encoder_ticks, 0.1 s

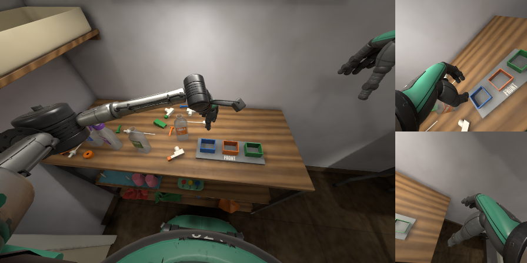R joints 72 79 -40 117 71 -89 42, 477 -351 355, 0 0 -100, 98 -17 0, 96, tips 15 -12 123, 21 106 124, 4 106 125, -13 107 122, -28 104 102. L joints 72 32 -75 113 42 -82 64, 476 2 158, -6 -2 -100, -97 23 5, 33, tips 15 -23 124, 23 -72 125, 6 -72 125, -10 -40 65, -21 -39 59. Torso joints 256. Base. Camera 128 10 542, 62 8 -78, 11 -99 -1
2870,2943,1594,3374,2861,1037,2523,96,15,-12,123,21,106,124,4,106,125,-13,107,122,-28,104,102,2872,2414,1193,3331,2529,1115,2772,33,15,-23,124,23,-72,125,6,-72,125,-10,-40,65,-21,-39,59,256,0,0,2048

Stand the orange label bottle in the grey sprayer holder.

2871,2943,1594,3373,2861,1036,2523,96,15,-12,123,21,106,124,4,106,125,-13,107,122,-28,104,102,2865,2564,1257,3368,2632,1207,2660,37,15,-19,125,23,-75,126,6,-75,126,-10,-40,67,-21,-40,59,256,0,0,2048
